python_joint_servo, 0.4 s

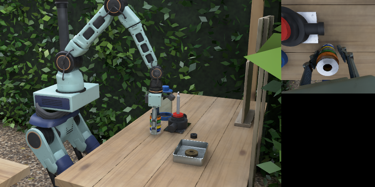R joints -5 39 7 117 -10 26 10, 447 81 788, -1 0 -100, 18 -98 0, 72. Torso joints 336. Base. Camera 877 -1241 1344, -34 90 -26, 93 35 -1
arm.servo_j([-0.084, 0.678, 0.128, 2.036, -0.183, 0.452, 0.171])
arm.gripper.move(0.072)
torso.move(0.336)
base.move(0.000, 0.000, 0.000)

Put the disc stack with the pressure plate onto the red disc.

arm.servo_j([-0.087, 0.687, 0.125, 2.034, -0.184, 0.443, 0.172])
arm.gripper.move(0.032)
